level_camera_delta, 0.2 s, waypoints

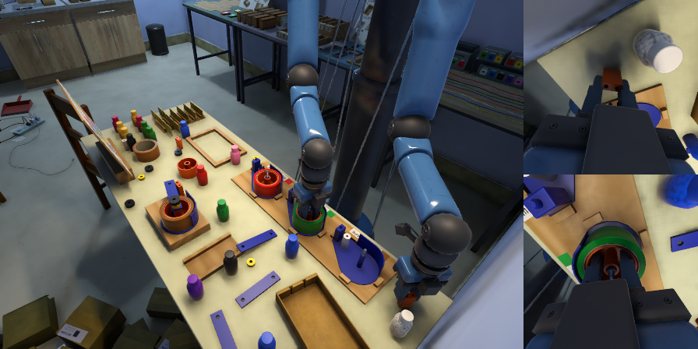R 136 659 576, 0 100 0, -92 0 -40, 29. L 338 663 338, 0 100 0, -100 0 -5, 27. Base. Camera 694, 0 66 75, 100 0 0

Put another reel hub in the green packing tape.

R500500500500500500501 L500497499500500500474 B500500500
